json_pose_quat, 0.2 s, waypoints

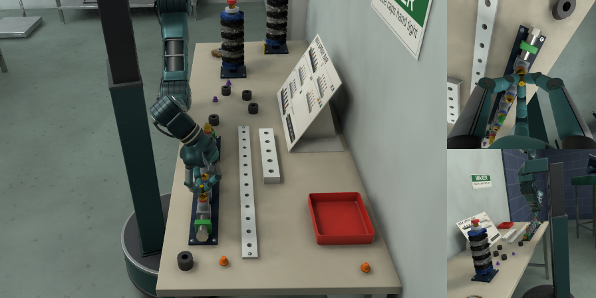R 32 -544 134, 0 0 -100, -92 39 0, 10, tips 0 -13 152, 12 7 152, -11 7 152. Base. Camera -111 -1436 895, 19 79 -58, 97 -25 -3
{"arm": {"position": [0.032, -0.544, 0.134], "rotation": [0.000, 0.551, -0.834, 0.001], "gripper": 0.010, "thumb": [0.000, -0.013, 0.152], "index": [0.012, 0.007, 0.152], "middle": [-0.011, 0.007, 0.152]}, "base": [0.000, 0.000, 0.000]}

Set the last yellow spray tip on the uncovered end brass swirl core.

{"arm": {"position": [0.032, -0.544, 0.128], "gripper": 0.000, "thumb": [0.000, -0.003, 0.147], "index": [-0.002, -0.001, 0.144], "middle": [0.002, -0.001, 0.144]}}
